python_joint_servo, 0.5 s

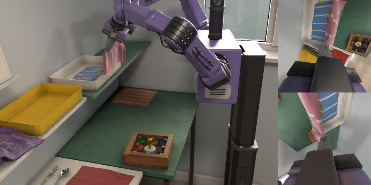R joints 158 6 51 92 -24 -103 12, 491 -80 1309, 41 -40 -82, 87 -11 48, 2. L joints 148 38 61 103 -36 -74 -24, 514 87 1311, 44 -30 -85, -87 11 -48, 2. Torso joints 837. Base. Camera 212 1430 1709, 12 -90 -41, -99 -11 -3
right.servo_j([2.760, 0.112, 0.897, 1.606, -0.413, -1.794, 0.210])
right.gripper.move(0.002)
left.servo_j([2.590, 0.668, 1.057, 1.798, -0.636, -1.290, -0.421])
left.gripper.move(0.002)
torso.move(0.837)
base.move(0.000, 0.000, 0.000)

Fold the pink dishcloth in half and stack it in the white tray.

right.servo_j([2.548, -0.005, 0.815, 1.156, -0.438, -1.874, 0.059])
right.gripper.move(0.000)
left.servo_j([2.350, 0.431, 1.140, 1.271, -0.564, -1.362, -0.695])
left.gripper.move(0.000)
